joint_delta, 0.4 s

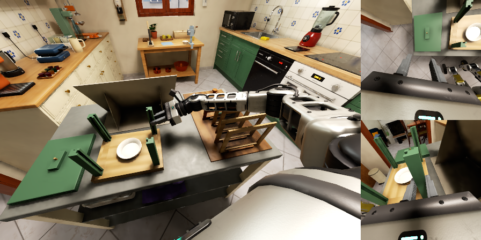R joints 62 50 -87 85 -24 35 84, 509 -97 117, 25 91 -34, 97 -26 0, 23. L joints 107 71 -73 116 -90 107 14, 407 332 367, 36 11 -93, -45 -85 -27, 46. Torso joints 472. Base. Head -26 45. Camera 112 -36 507, 63 -31 -71, -44 -90 0

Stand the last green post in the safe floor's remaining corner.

R496499502498501501496523 B500500500
